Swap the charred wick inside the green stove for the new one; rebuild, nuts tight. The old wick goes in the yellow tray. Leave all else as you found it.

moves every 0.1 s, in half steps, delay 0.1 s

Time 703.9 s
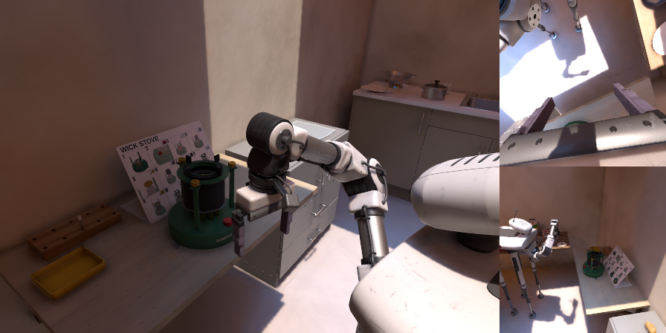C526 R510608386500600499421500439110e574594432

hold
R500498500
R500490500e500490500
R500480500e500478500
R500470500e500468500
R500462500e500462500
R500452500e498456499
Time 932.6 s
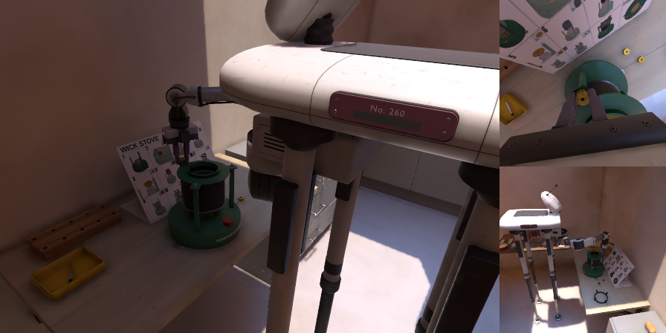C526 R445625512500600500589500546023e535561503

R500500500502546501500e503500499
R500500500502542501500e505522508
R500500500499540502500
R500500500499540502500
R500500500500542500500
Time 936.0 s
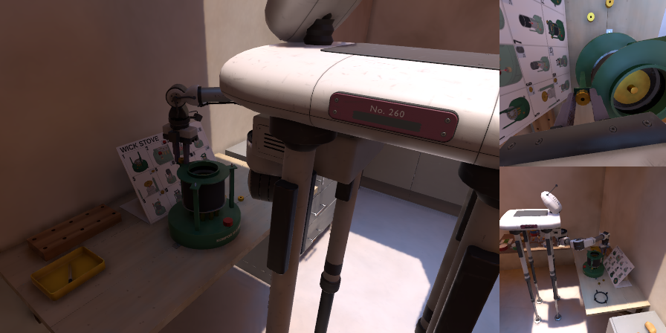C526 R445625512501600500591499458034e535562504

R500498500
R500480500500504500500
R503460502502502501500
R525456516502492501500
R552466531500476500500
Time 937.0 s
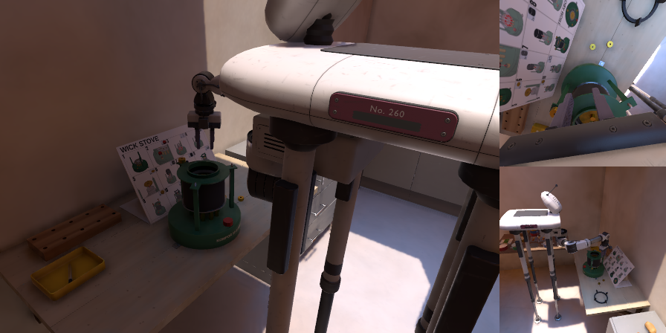C526 R467617526499600500599500511036e553565498

R596576557501390498500
R581598547501390498500
R567614540501390498500
R550626530501390498500
R536630521501392498500
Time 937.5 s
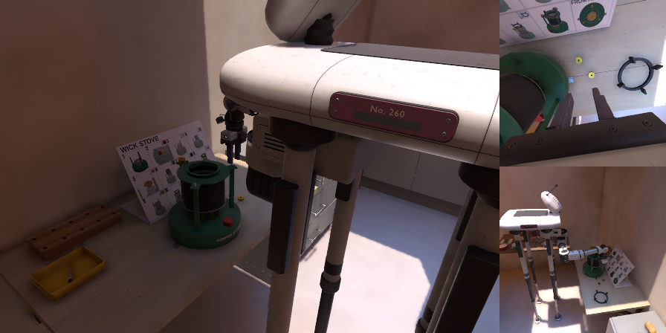C526 R491638540500600500546500589036e568583493

R522628514501408498500
R512618508501428498500
R505590503500456500500e497548498
R502558501
R500528500
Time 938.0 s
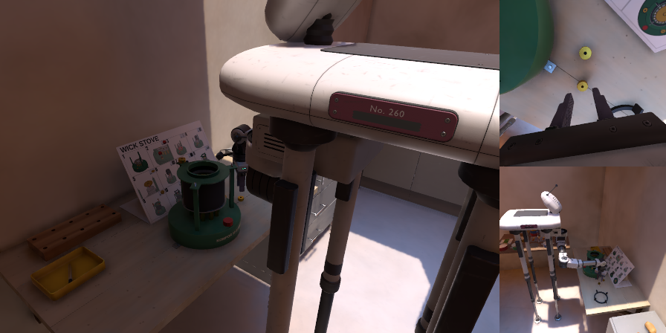C526 R496669543500600500475500597036e570598492

R498510499
hold
hold
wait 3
R500498500
R500496500
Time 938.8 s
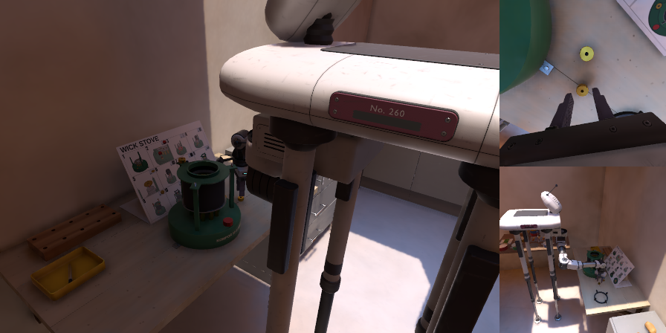C526 R496673543500600500474500597036e569600492

hold
hold
hold
R503522499
R506544499
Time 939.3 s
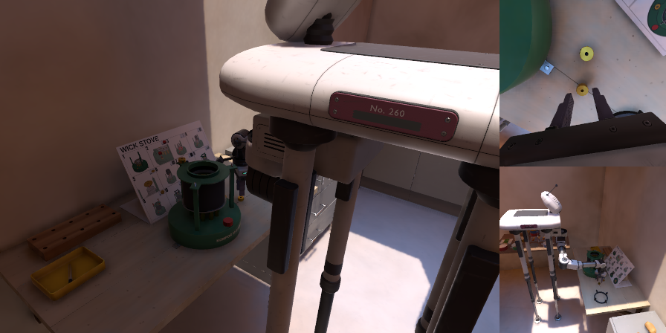C526 R496673543500600500474500597036e570600492

R506548499
R503536499
R500520500
hold
R500500500
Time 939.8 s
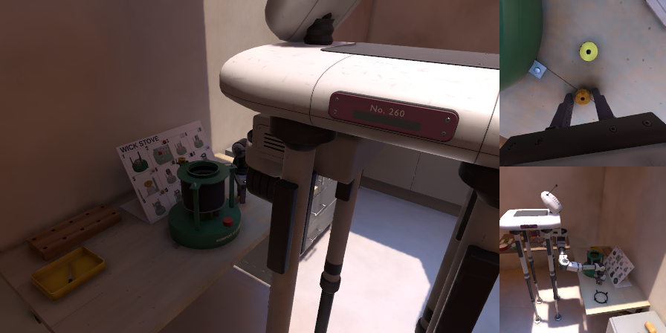C526 R497682543500600500474500597036e569604491

R500500500500500500464
hold
R500500500
hold
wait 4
R500480500
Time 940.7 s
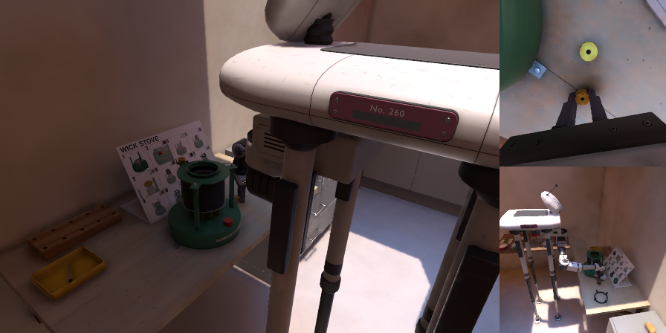C526 R497682543500600500474500597023e569604491

R500458500500496500500
R500430500500482500500
R499412497500464500500e507456500
R499396497500436500500e508448498
R499388494500412500500e506442499
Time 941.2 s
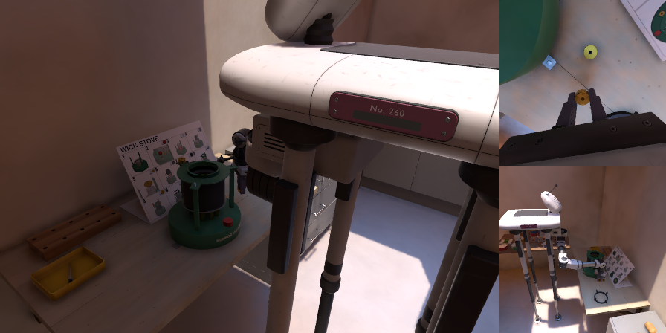C526 R497669543500600500462500592023e571597491

R498384492500400500500e504436498
R498384489499398497500e501442498
R496386483499398497500
R494386480500398500500
R493392470500400500500
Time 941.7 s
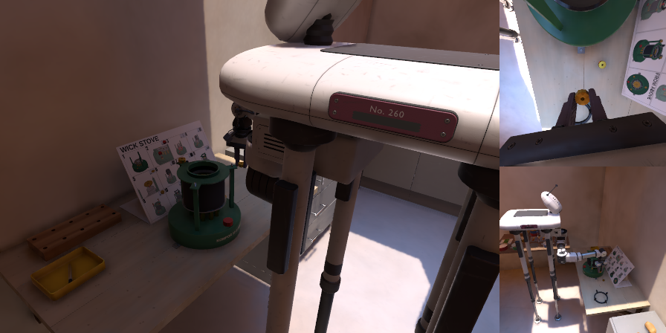C526 R497639540500600500405500531023e572582491

R490394460498400499500
R485406445499400497500
R482422432500402500500e504460486
R480452416500404500500e510462480
R478478405498410499500e511482486
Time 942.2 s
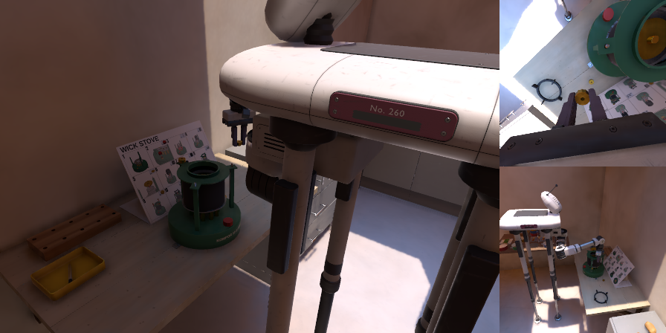C526 R494613528500600501417500444023e573571488

R478498408498432499500
R482508424498460499500
R490520453498482499500
R494524480499494502500
R498518496
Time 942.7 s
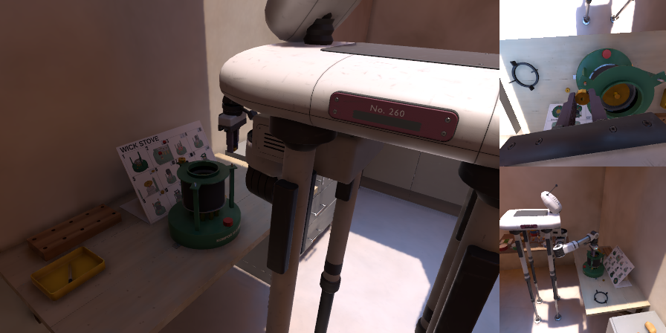C526 R489612508501600500456501410023e575570486

hold
R500500500
hold
hold
R500500500
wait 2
R500516500
R499532502
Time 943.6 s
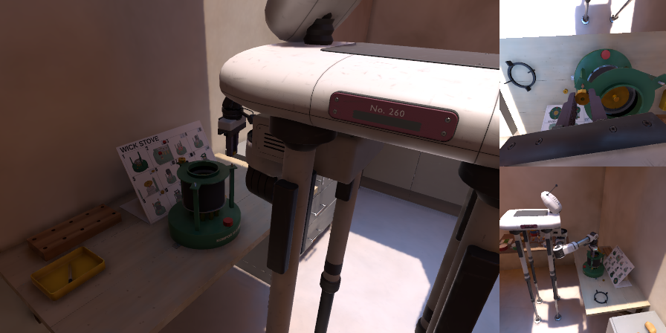C526 R489614507500600500456500410023e575572486

R499536502
R497530501
R498518499
hold
hold
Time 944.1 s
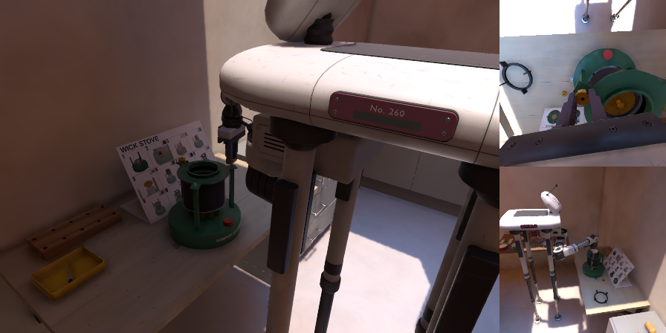C526 R489621507500600500456500410023e576575486

hold
R502502501
R502508501
R500510500
R500512500
R500512500
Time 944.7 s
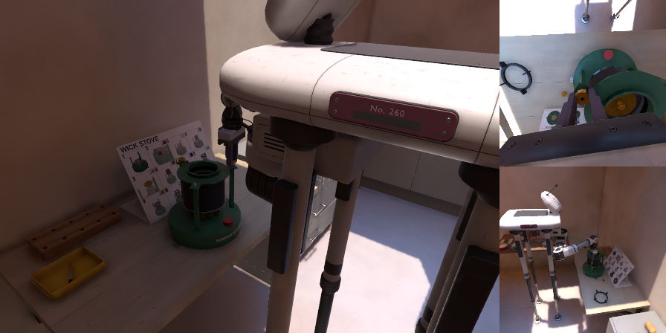C526 R489623507500600500456500410023e576576486

hold
hold
R502500501501508498500
R502500501500548500500
R502500501500594500500
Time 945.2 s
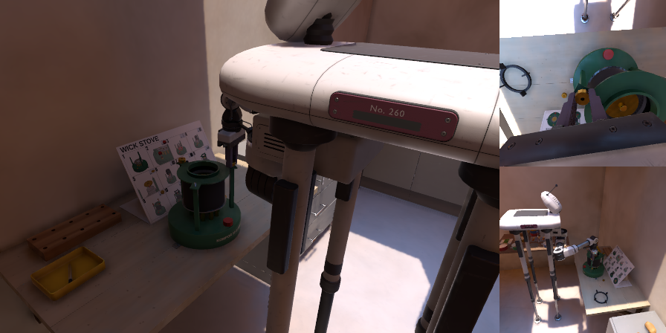C526 R489624507500600500451500413023e576577487

R502502501500618500500e499460490
R502502501500622500500
R502502501500622500500
R502502501500622500500
R501502498500622500500
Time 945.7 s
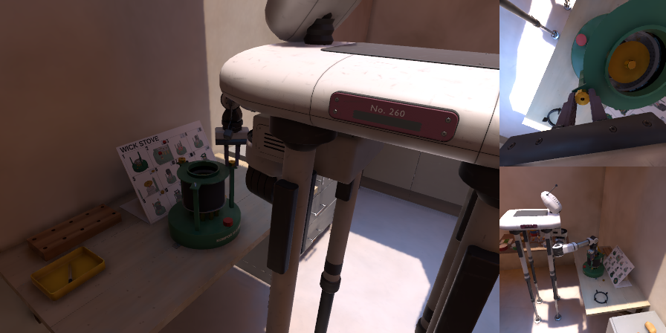C526 R489624508500600500400500499023e576568484

R501502498500622500500
R501502498500622500500e497472491
R500502500500622500500e500490496
R498502499502622501500e499492497
R498502499502622501500e502504501
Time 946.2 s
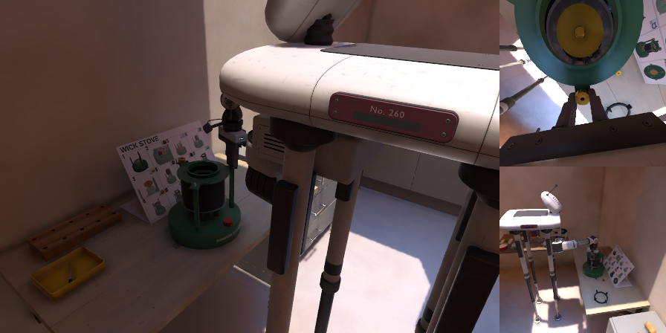C526 R489624507501600500454501589023e575560482

R498502499501622503500
R498502499502622501500e502506501
R498502499502622501500e500502500
R497502501502622501500e502504501
R497502501502622501500e500500500
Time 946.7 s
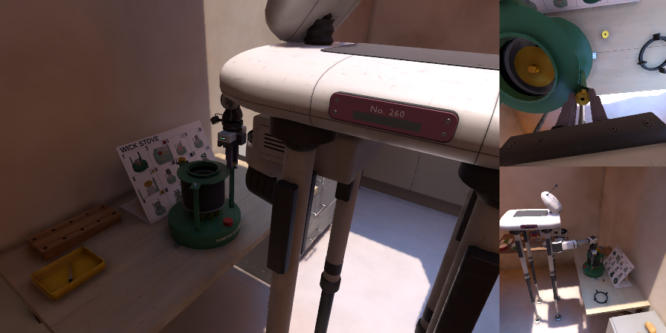C526 R489624507500600500559500581023e575560482

R497502501502622501500e500498500
R497502501502622501500e501504503
R496502502502622501500
R498502503502622501500e501506503
R498502503502622501500e500502500
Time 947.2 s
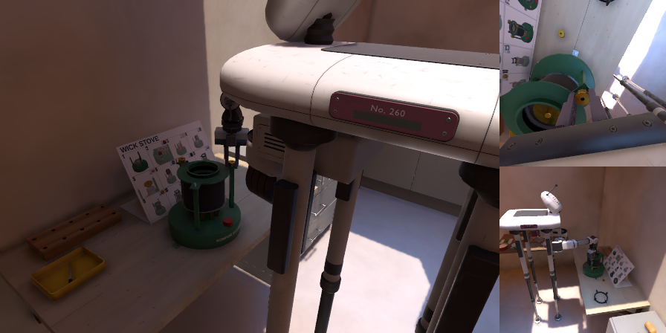C526 R489624507500600499599500485023e575559482

R498502503502622501500e501508503
R498502503502622501500e500500500
R500502504502622501500
R501502503502614501510
R501502503502572501509
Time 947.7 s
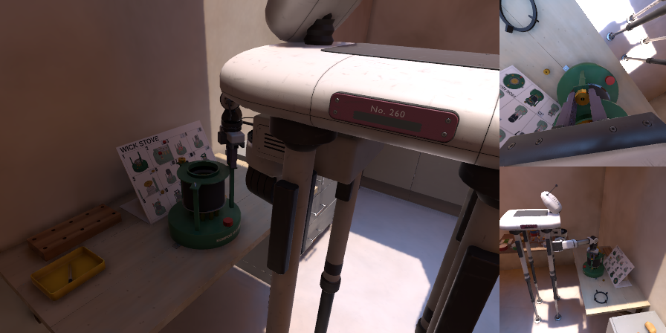C526 R489624507500600499532499405023e575558481

R501502503502528501500
hold
hold
hold
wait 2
R500498500499450497500e503520509
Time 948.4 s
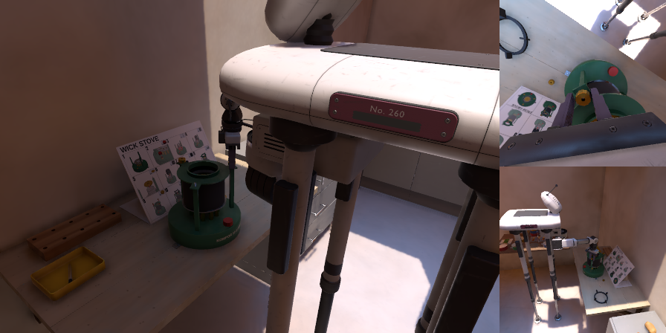C526 R489625507500600500510500401032e574555480

R501498498499400497500
R500498500500378500500
R500500500500376500500
R500500500500376500500e505546515
R500500500500376500500
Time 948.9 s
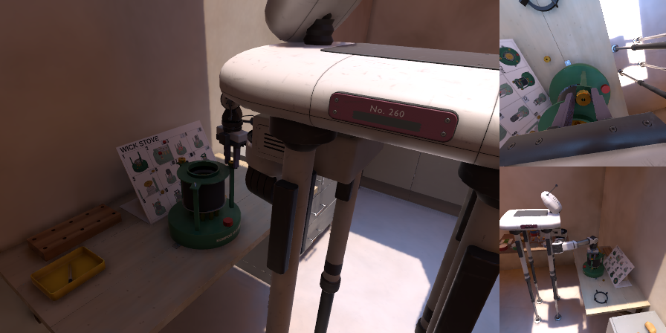C526 R489624507500600500578500437032e576563483

R500500500500376500500
R501500498501376498500
R500500500501376498500
R500500500501376498500
R500502500500376500500e498540511
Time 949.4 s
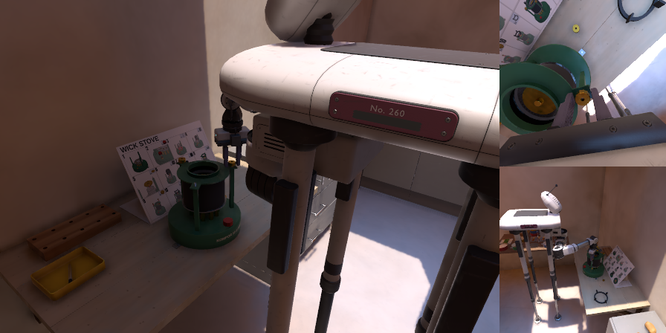C526 R489624507500600500590500543032e576573485

R500502500498374499500
R500500500498374499500e499502502
R500500500501376498500
R500500500500376500500
R500500500500376500500e501494498
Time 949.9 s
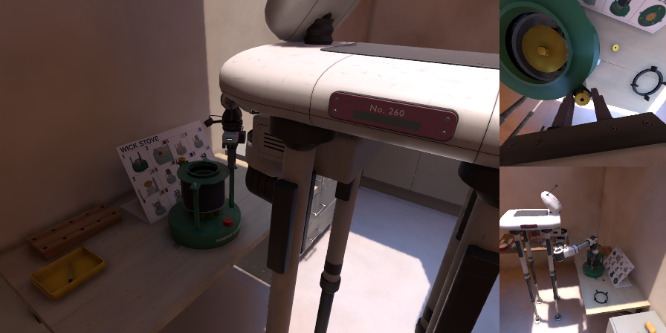C526 R489624507500600500500500600032e576578487

R499500502500376500500e502484497
R500500500500376500500
R500500500500376500500e500500500
R500500500501376498500e501492498
R501500498501376498500
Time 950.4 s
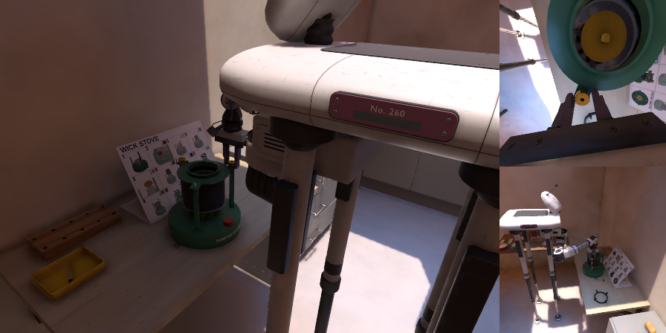C526 R489624507500600500410500543032e576578487

R500500500498374499500e501512503
R500500500498374499500e501492498
R500500500500384500468
R500500500500426500500
R500500500
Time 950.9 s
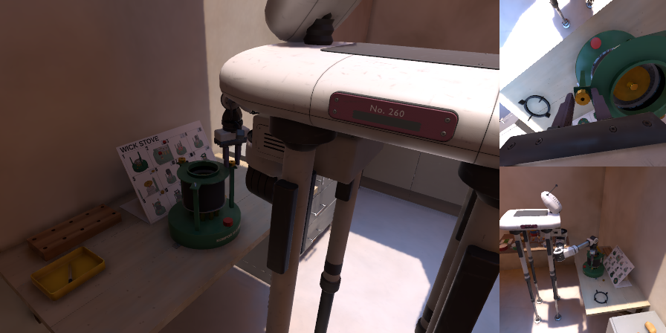C526 R489624507500600500421500439032e576578487

R500500500501496498500
hold
R500500500500500500500
R500500500500508500500
R500500500500550500500
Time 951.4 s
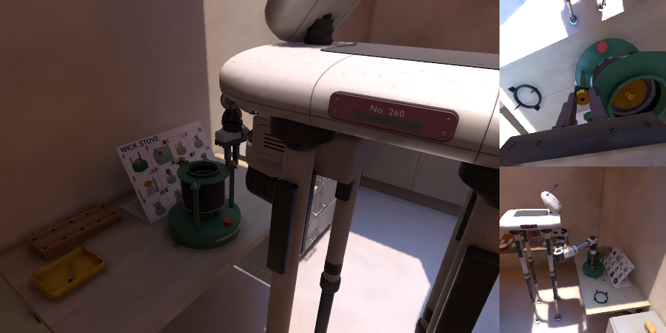C526 R489624507500600500429500429023e576579487

R500500500500596500500
R500500500500620500500
R500500500502624501500e503458488
R500500500502624501500
R500500500500624500500
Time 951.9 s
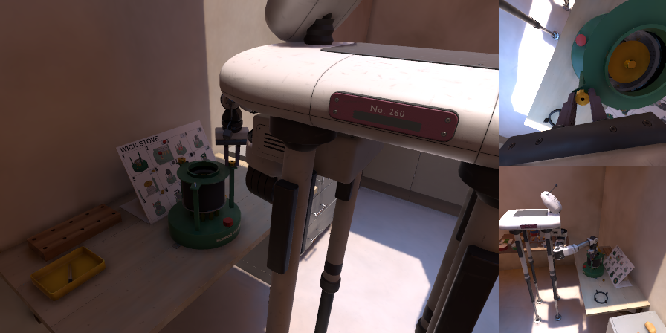C526 R489624507500600500400500501023e576573486

R500500500501624503500
R500500500502624501500
R500500500500624500500
R500500500502624501500
R499500502502624501500e499486494
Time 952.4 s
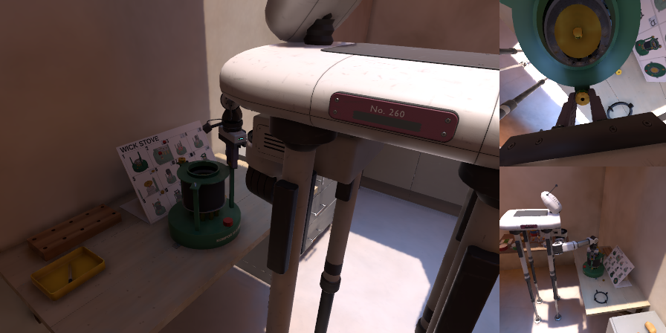C526 R489624507500600500457500590023e576563483

R499500502502624501500
R499500502502626501500e502504501
R499500502502626501500e502502501
R499500502502624501500e502502501
R499500502502624501500e500500500
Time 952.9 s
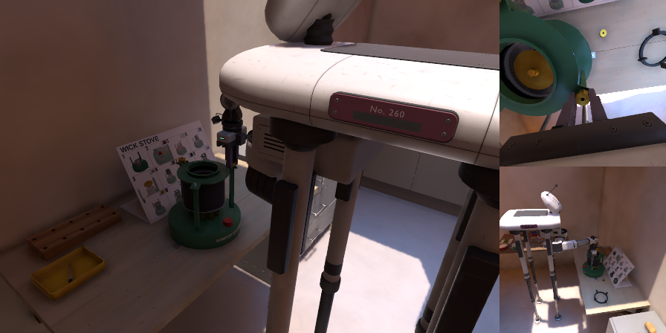C526 R489624507500600499563500577023e575560482

R499500502502624501500e502504501
R499500502502624501500e502504501
R499500502502624501500e499494497
R499500502502616501510e502506501
R499500502503576499509
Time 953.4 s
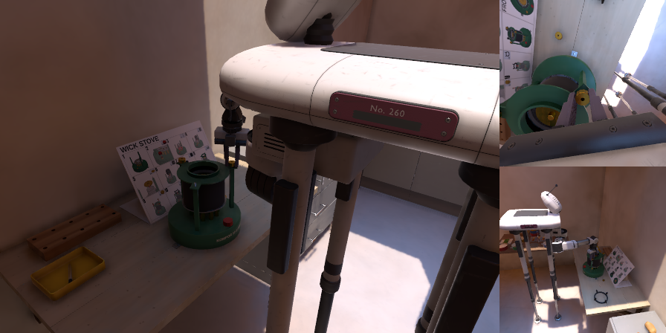C526 R489624507500600499597500477023e575560482

hold
hold
R500500500500500500500
hold
hold
hold
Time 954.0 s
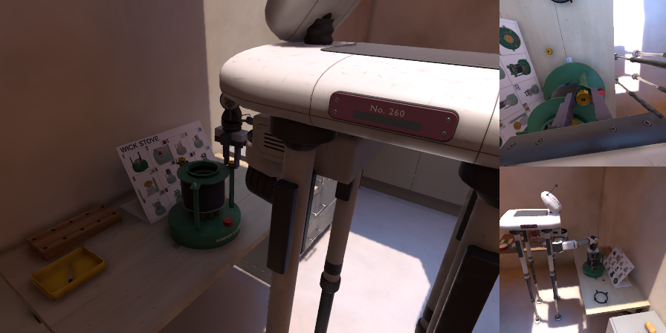C526 R489624507500600500584500446032e575560482

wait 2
R500500500500454500500e506526506
R500500500500406500500
R500500500500384500500
R502500501500384500500
R501500498500384500500
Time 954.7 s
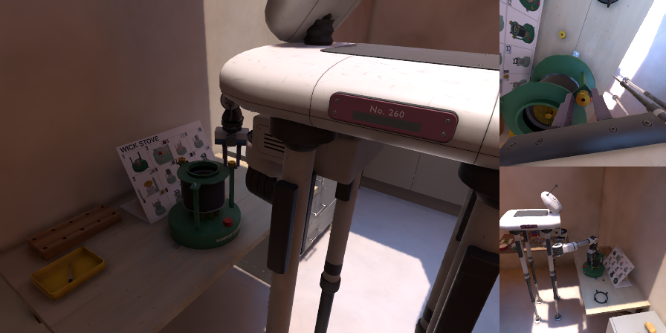C526 R489624507500600500600500507032e576567484

R500500500501384498500
R500500500501382498500
R500500500498382499500
R500502500498384499500
R500502500500384500500
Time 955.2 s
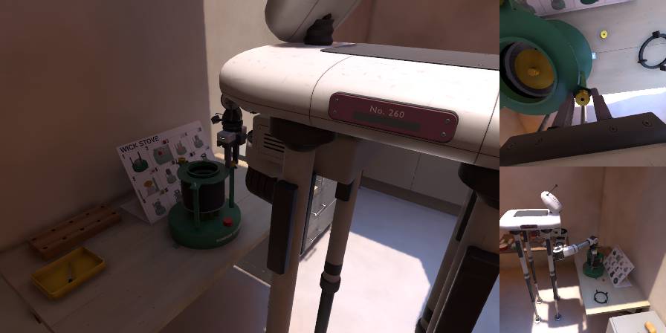C526 R489624507500600500543500590032e576575486

R500500500500384500500e499506502
R500498500501384498500e500494500
R500500500501384498500
R500500500500382500500e499510502
R500500500500382500500e502490497
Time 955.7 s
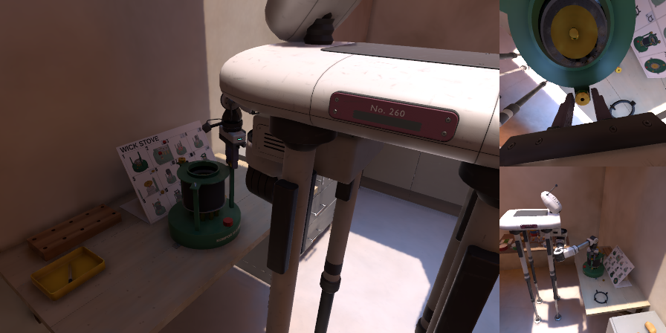C526 R489624507500600500443500582032e576579487

R500500500500384500500
R501500498498384499500
R500500500498384499500e500494500
R499500502501382498500e502484497
R500500500501382498500
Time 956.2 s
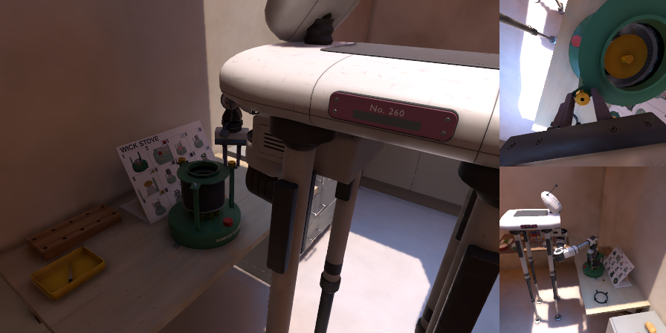C526 R489624507500600500400500491032e576579487

R500500500500384500500
R500500500500392500468
R500500500500430500500
R500500500
R500500500500496500500
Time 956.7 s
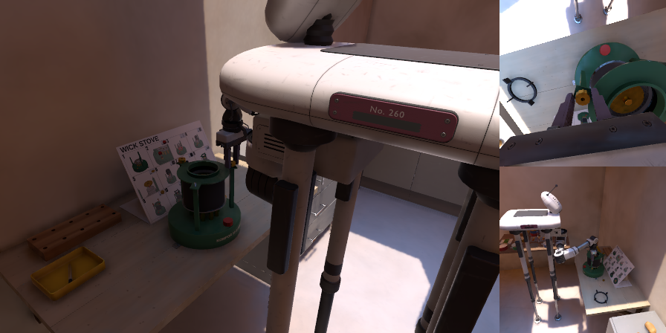C526 R489624507500600500440500420032e575583488

hold
hold
R500500500500508500500
R500500500500550500500
R500500500500596500500
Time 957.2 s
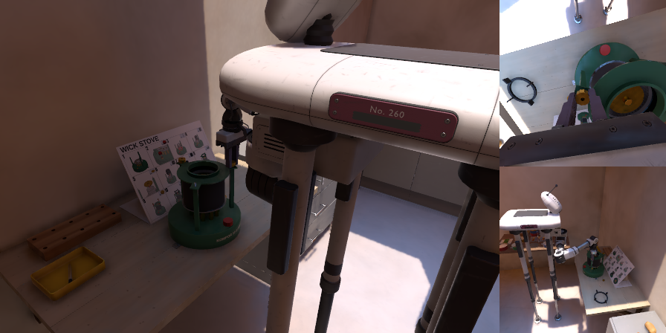C526 R489624507500600500436500423023e575583488

R500500500500620500500
R500500500500624500500
R500500500500624500500
R500500500500624500500
R500500500500624500500
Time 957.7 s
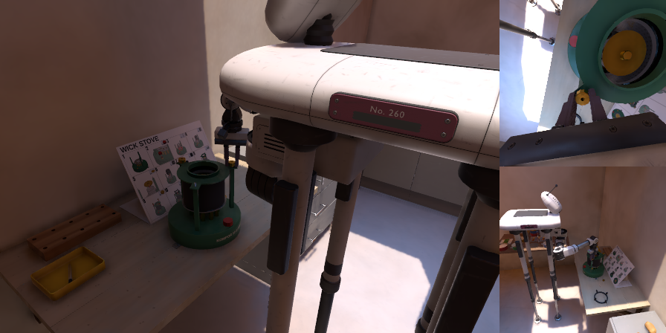C526 R489624507500600500402500520023e576575486

R500500500502624501500
R500500500502624501500
R500500500502624501500
R499500502501626503500e497454486
R499500502501626503500
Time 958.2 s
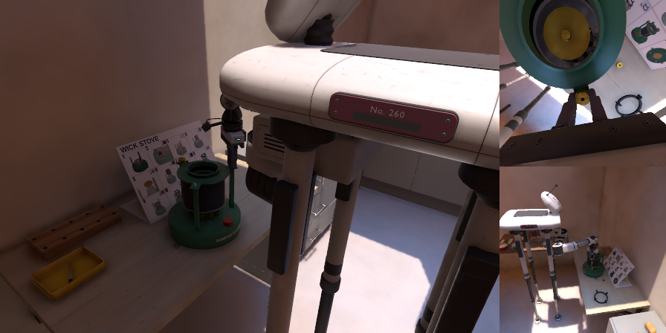C526 R489624507501600500475500597023e576566484

R499500502502624501500e499482494
R499500502502624501500e499496497
R499500502502624501500e500498500
R499500502502624501500e500500500
R499500502502624501500e498494499
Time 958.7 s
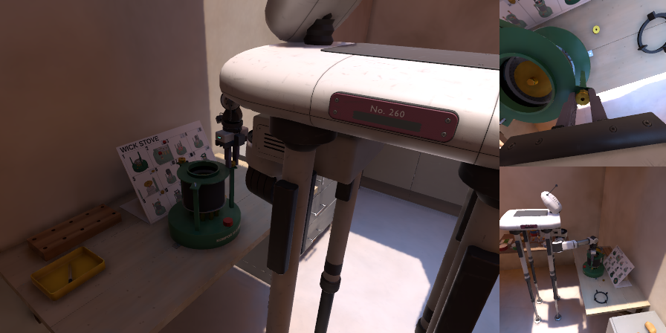C526 R489624507500600500577500564023e575560482

R499500502502624501500e500502500
R499500502502624501500
R499500502500626500500e501504503
R499500502500626500500e502502501
R499500502500616500510e501514506
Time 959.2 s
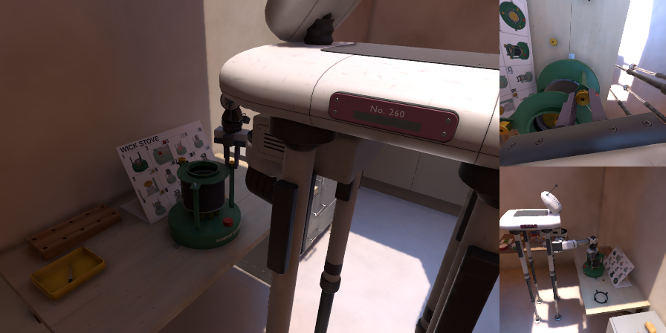C526 R489625507500600500591500458023e575559482

R499500502500574500509e504516505
R499500502502530501500
hold
hold
hold
hold
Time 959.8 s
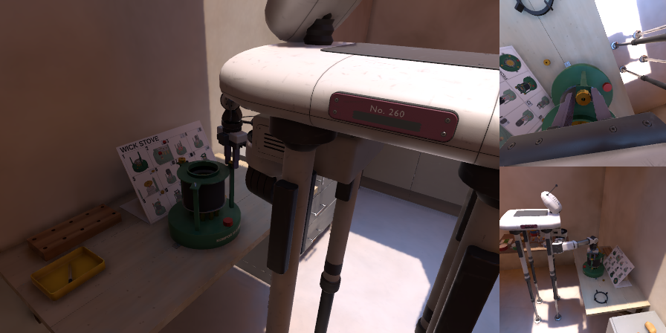C526 R489625507500600500564500423032e575562482

hold
R501500498498452499500
R500500500498406499500
R500502500500384500500
R502502501500384500500e504544512
R500500500500384500500
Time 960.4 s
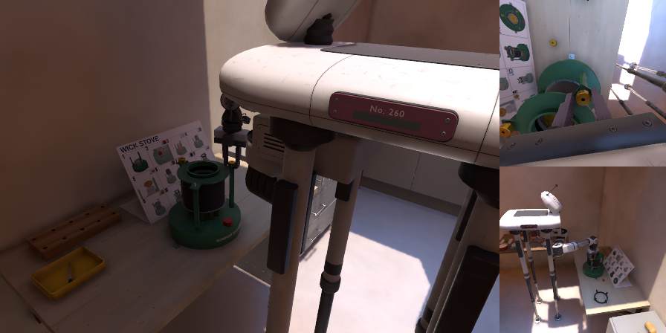C526 R489625507500600500597500477032e576567484

R500500500501384498500
R500500500501382498500
R500500500500382500500
R500500500500384500500
R500500500500384500500
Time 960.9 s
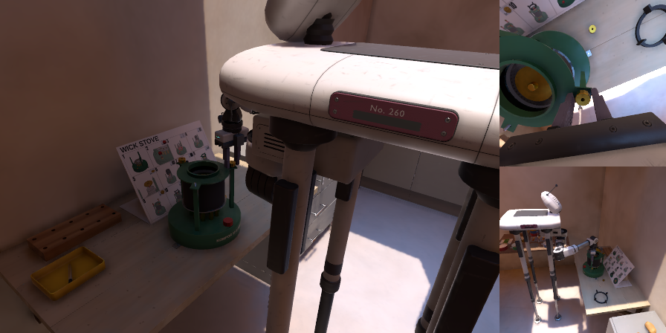C526 R489625507500600500568500573032e576576486

R500500500500384500500e499500502
R500500500501384498500
R500500500501384498500
R500500500498382499500e503500499
R500500500498382499500e502484497
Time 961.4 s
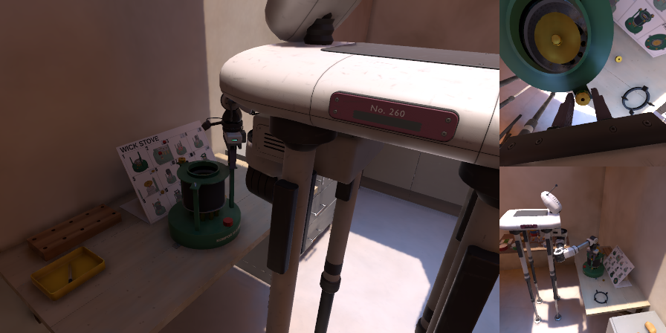C526 R489625507500600500470500595032e576580487

R500500500500384500500
R500500500500384500500e498514503
R500500500500384500500e501492498
R500500500500382500500
R500500500501382498500
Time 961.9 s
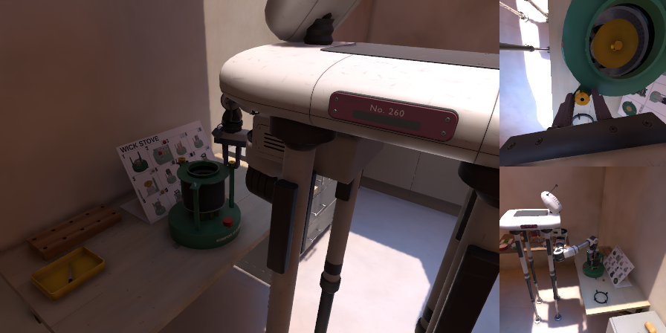C526 R489625507500600500402500521032e576578487

R500500500501384498500e500496500
R500500500500392500468e500480496
R502500501500430500500
R500500500500472500500
hold
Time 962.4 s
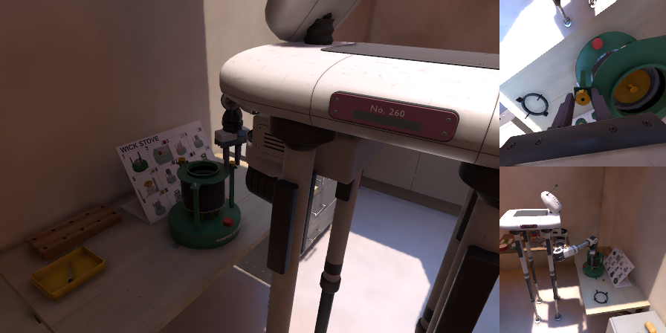C526 R489625507500600500419500442032e576578487

hold
hold
R500500500500508500500
R500500500500550500500
R500500500500596500500
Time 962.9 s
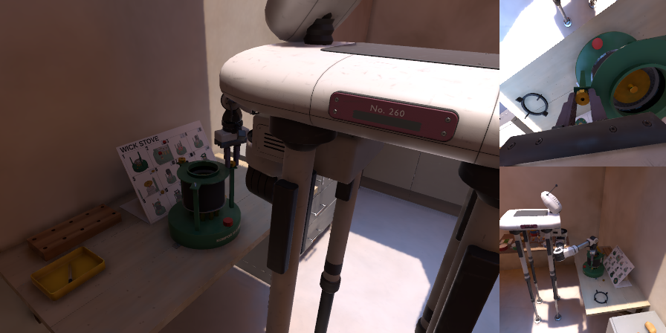C526 R489625507500600500416500446023e576578487

R500500500500620500500
R500500500500624500500
R500500500499624502500
R500500500499624502500
R500500500502624501500
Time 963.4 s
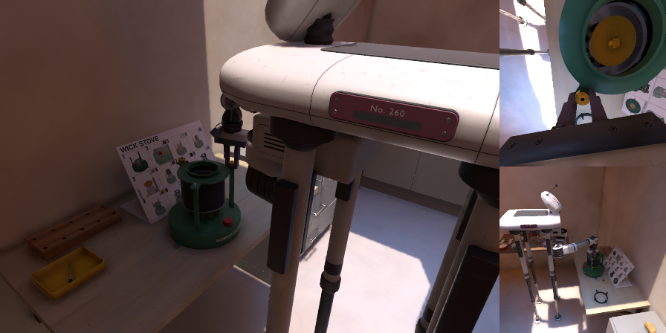C526 R489625507500600500412500548023e576570485

R500500500502624501500e497454486
R498500499502626501500
R497500501502626501500e498476492
R499500502502624501500e499494497
R499500502502624501500e501496498
